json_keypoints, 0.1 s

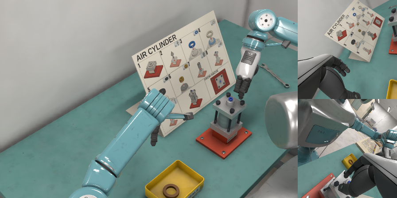R 496 -131 202, 0 0 -100, -46 89 0, 9, tips 15 29 125, 16 64 125, 6 43 74. L 526 189 172, 0 0 -100, -96 28 0, 57, tips 15 -10 124, 21 -83 126, 4 -83 125. Base. Camera -159 616 1005, 64 -40 -66, -52 -85 0
{"right": {"points": [496.1, -131.2, 322.2, 503.0, -144.1, 202.2, 489.7, -118.2, 202.1], "thumb": [14.9, 29.5, 124.8], "index": [15.5, 63.8, 125.4], "middle": [6.4, 43.5, 74.2]}, "left": {"points": [525.3, 188.9, 292.3, 488.5, 200.2, 172.2, 562.8, 178.3, 172.3], "thumb": [15.2, -10.3, 124.4], "index": [21.5, -82.8, 125.5], "middle": [4.1, -82.8, 125.2]}, "base": [0.0, 0.0, 0.000]}

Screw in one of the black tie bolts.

{"right": {"points": [494.3, -133.9, 319.2, 503.2, -145.0, 199.2, 485.9, -122.3, 199.2], "thumb": [14.8, 29.6, 124.8], "index": [15.1, 63.8, 125.7], "middle": [6.3, 43.5, 73.5]}, "left": {"points": [525.3, 189.1, 292.1, 488.2, 200.3, 172.1, 563.1, 178.3, 172.2], "thumb": [15.3, -10.2, 124.4], "index": [21.4, -83.0, 125.5], "middle": [4.1, -82.9, 125.2]}, "base": [0.2, 0.0, 0.000]}
